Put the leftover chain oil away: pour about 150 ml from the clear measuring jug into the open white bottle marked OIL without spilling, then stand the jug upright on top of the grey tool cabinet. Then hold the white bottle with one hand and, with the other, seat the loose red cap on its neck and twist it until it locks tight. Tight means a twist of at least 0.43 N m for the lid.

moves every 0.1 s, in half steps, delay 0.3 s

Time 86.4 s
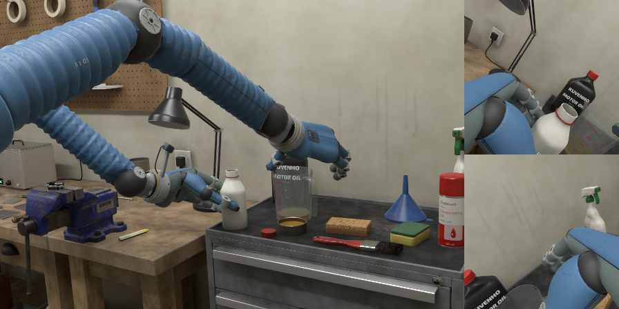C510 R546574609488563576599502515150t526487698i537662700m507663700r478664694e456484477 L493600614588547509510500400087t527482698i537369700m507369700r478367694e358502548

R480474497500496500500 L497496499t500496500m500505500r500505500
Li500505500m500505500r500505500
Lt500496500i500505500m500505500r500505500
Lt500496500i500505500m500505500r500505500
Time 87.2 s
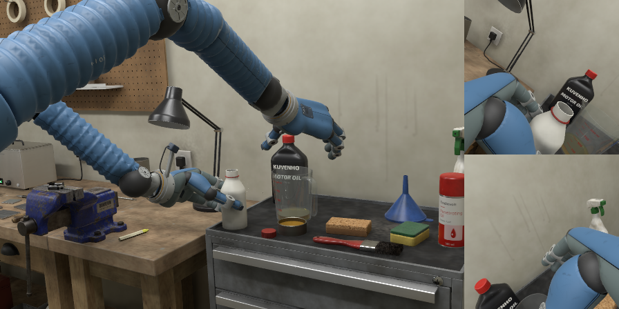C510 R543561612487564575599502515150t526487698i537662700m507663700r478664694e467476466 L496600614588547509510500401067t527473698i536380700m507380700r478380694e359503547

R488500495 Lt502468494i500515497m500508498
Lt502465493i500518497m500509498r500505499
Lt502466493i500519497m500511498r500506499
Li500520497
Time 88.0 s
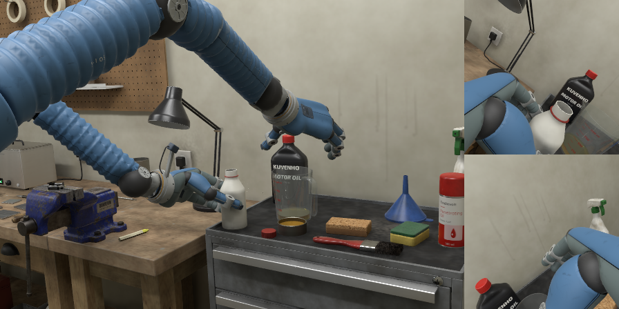C510 R543561612487564576599502516150t526487698i537662700m507663700r478664694e467476466 L495600614588547509510500401063t528471698i537383700m507382699r478387694e359503547

Rm503504500r504436423
Rm501502500r503477438
hold
Rr500499490
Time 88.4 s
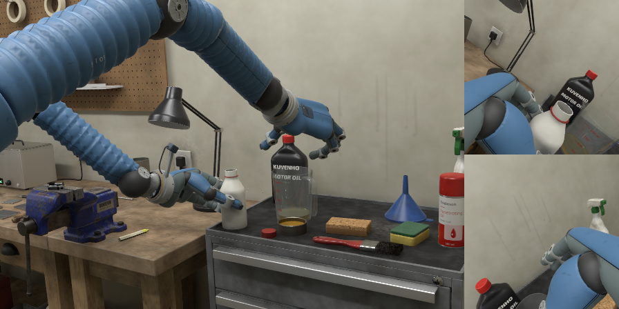C510 R543561611487564576599502516154t526484697i541664700m510666700r480572650e467476465 L495600614588547509510500401063t528471698i537383700m507382699r478387694e359503547

hold
hold
hold
hold
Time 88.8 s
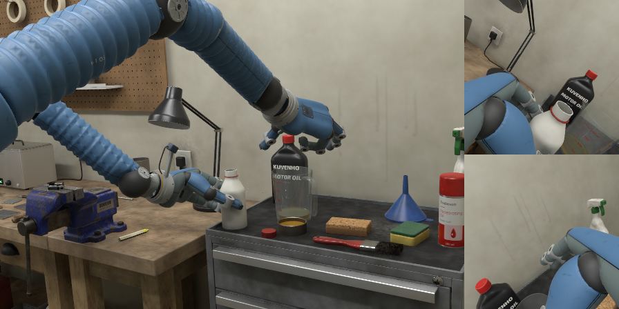C510 R543561611487564575599502515154t526483696i541662700m511668700r481564607e467476465 L495600614588547509510500401063t528471698i537383700m507382699r478387694e359503547

hold
hold
hold
hold
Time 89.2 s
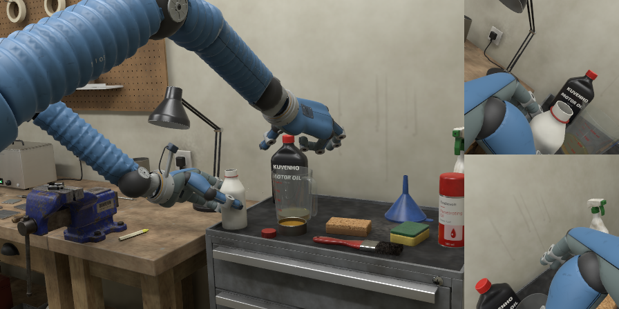C510 R543561611487564576599502516154t526483696i541662700m511668700r481564606e467476465 L495600614588547509510500401063t528471698i537383700m507382699r478387694e359503547

hold
hold
hold
hold
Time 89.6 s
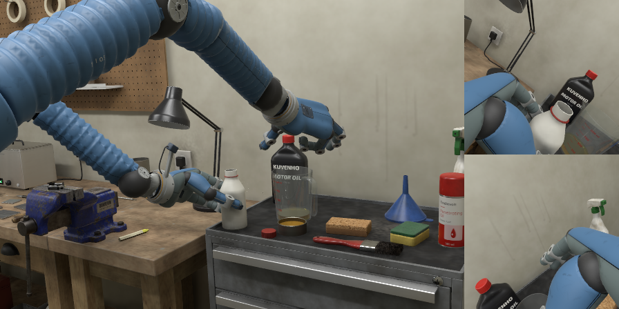C510 R543561611487564576599502516154t526483696i541662700m511668700r481564606e467476465 L495600614588547509510500401063t528471698i537383700m507382699r478387694e359503547

hold
hold
Lt500465492r501505499
hold
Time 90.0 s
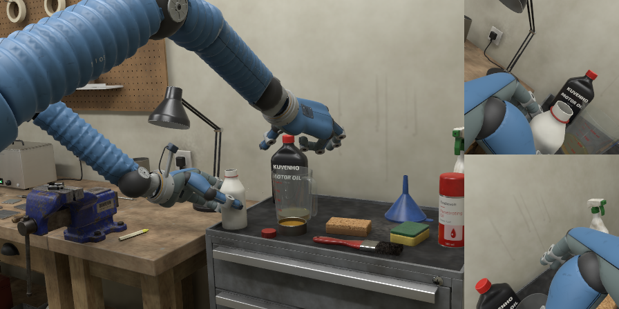C510 R543561611487564576599502516154t526483696i541662700m511668700r481564606e467476465 L495600614588547509510500401063t528471698i537383700m507382699r478387694e359503547

hold
hold
hold
hold
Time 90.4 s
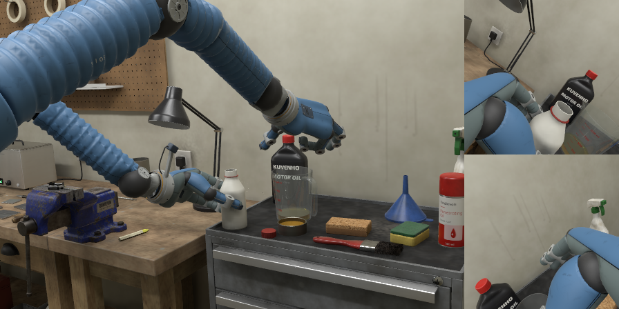C510 R543561611487564576599502516154t526483696i541662700m511668700r481564606e467476465 L495600614588547509510500401063t527471698i537383700m507382699r478387694e359503547

hold
hold
hold
hold
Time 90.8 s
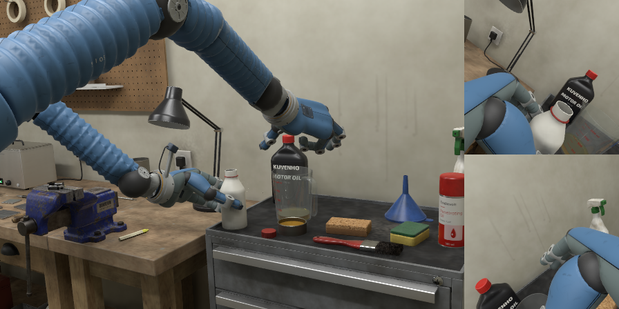C510 R543561612487564576599502516154t526483696i541662700m511668700r481564606e467476465 L495600614588547509510500401063t527471698i537383700m507382699r478387694e359503547

hold
hold
hold
hold
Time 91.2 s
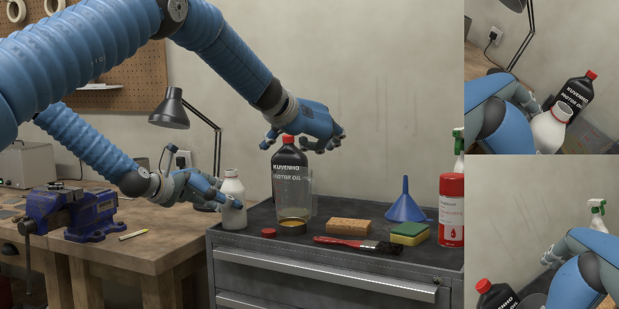C510 R543561612487564576599502516154t526483696i541662700m511668700r481564606e467476465 L495600614588547509510500401063t527471698i537383700m507382699r478387694e359503547

hold
hold
hold
hold
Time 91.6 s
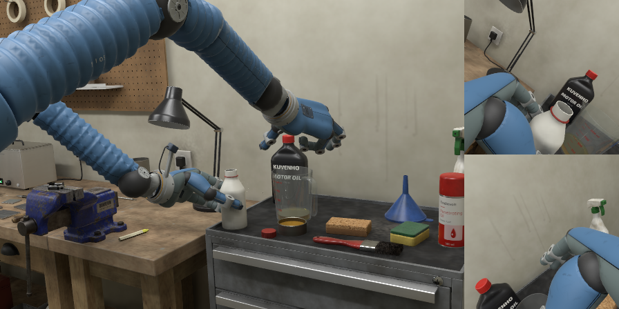C510 R543561612487564576599502516154t526483696i541662700m511668700r481564606e467476465 L495600614588547509510500401063t527471698i537383700m507382699r478387694e359503547

hold
hold
hold
hold
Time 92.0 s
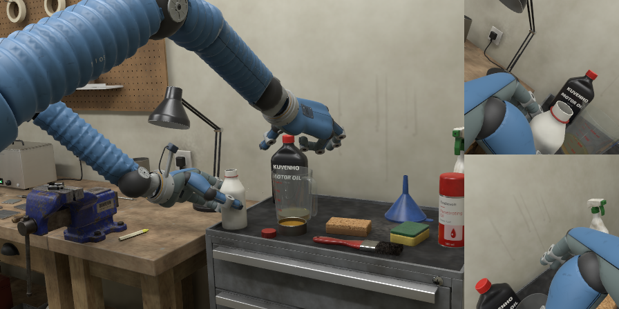C510 R543561611487564576599502516154t526483696i541662700m511668700r481564606e467476465 L495600614588547509510500401063t527471698i537383700m507382699r478387694e359503547

Lt499465492
hold
hold
hold
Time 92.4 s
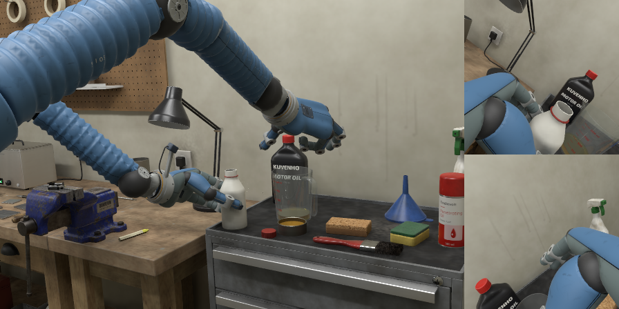C510 R543561612487564576599502516154t526483696i541662700m511668700r481564606e467476465 L495600614588547509510500401063t527471698i537383700m507382699r478387694e359503547

L497496499
hold
hold
hold
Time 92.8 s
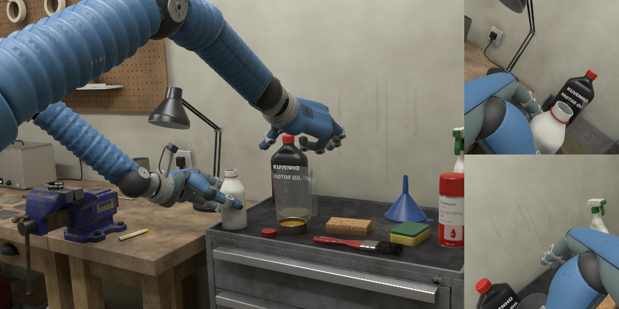C510 R543561611487564576599502516154t526483696i541662700m511668700r481564606e467476465 L495600614588547509510500401063t527471698i537383700m507382699r478387694e359503547

hold
hold
hold
hold
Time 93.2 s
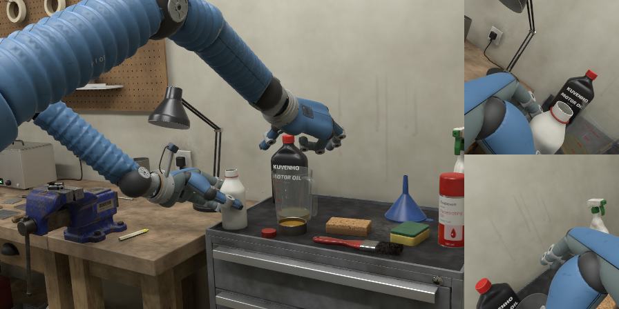C510 R543561612487564576599502516154t526483696i541662700m511668700r481564606e467476465 L495600614588547509510500401063t527471698i537383700m507382699r478387694e359503547

hold
hold
hold
hold
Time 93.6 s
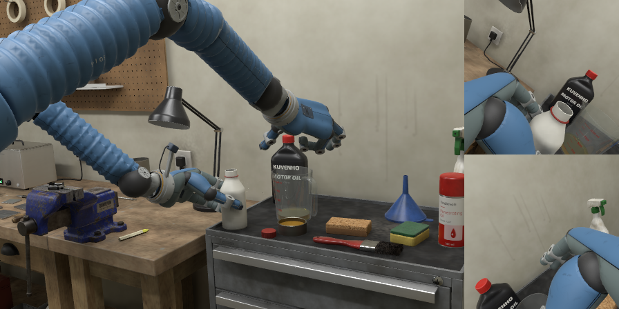C510 R543561612487564576599502516154t526483696i541662700m511668700r481564606e467476465 L495600614588547509510500401063t527471698i537383700m507382699r478387694e359503547

hold
hold
hold
hold
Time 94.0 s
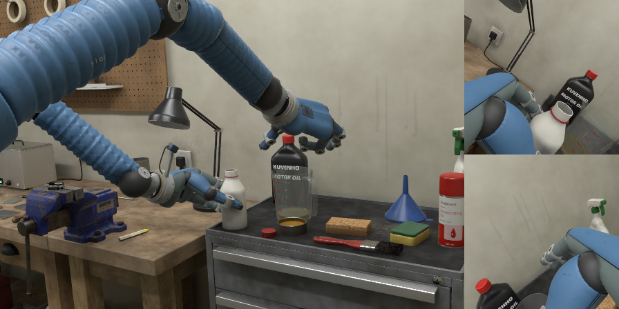C510 R543561612487564576599502516154t526483696i541662700m511668700r481564606e467476465 L495600614588547509510500401063t527471698i537383700m507382699r478387694e359503547

hold
hold
hold
hold
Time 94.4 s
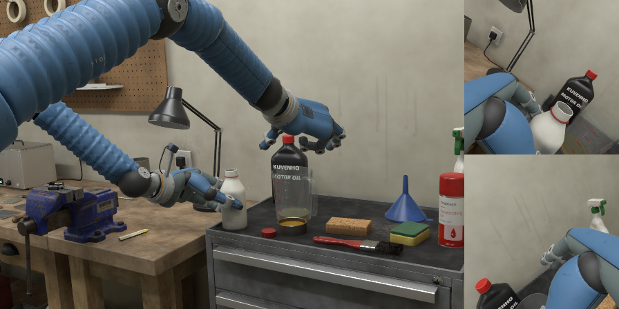C510 R543561612487564576599502516154t526483696i541662700m511668700r481564606e467476465 L495600614588547509510500401063t527471698i537383700m507382699r478387694e359503547

hold
hold
hold
hold
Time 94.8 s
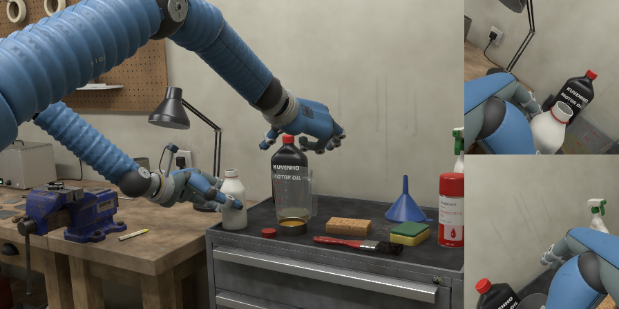C510 R543561612487564576599502516154t526483696i541662700m511668700r481564606e467476465 L495600614588547509510500401063t527471698i537383700m507382699r478387694e359503547

hold
hold
hold
R486502492501498497500t500514502i501496500m500493500 L495492498
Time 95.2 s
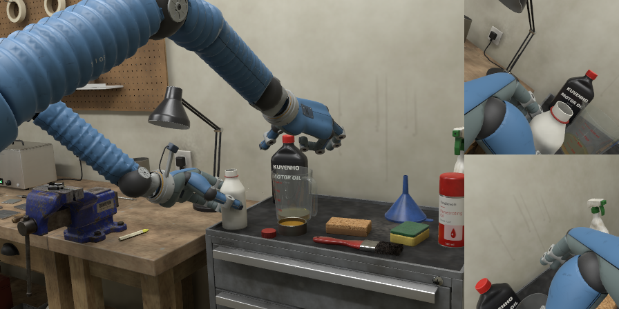C510 R543561612487564576599502516154t526483696i541662700m511668700r481564606e467476465 L495600614588547509510500401063t527471698i537383700m507382699r478387694e359503547

R482504489498494497500t500518502i501491500m500488500 L494486497
R475510484496488493500t500515501m500488500 L489478492500498500500
R469512478494480490500t500510500m500488500 L484470484500496500500
R462516469489472485500t500511500i500494499m500488500 L474464466500494500500
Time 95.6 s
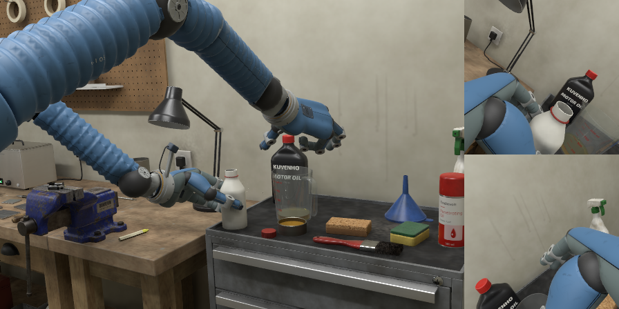C510 R543561611487564575599501516143t526492698i541657702m511663700r481564606e466476466 L495600614588547509510500401063t527471698i537383700m507382699r478387694e359503547

R459522463488468484500t500512500i500491499m500488500 L461462451500492500500
R457524460487466482500t500511500i500490500m500488500e601540427 L450464436500490500500
R454522459487464480500t500509500i500489500m500488500 L445472426500490500500
R453522462487462482500t500508500i500488500m500488500 L438482418500490500500
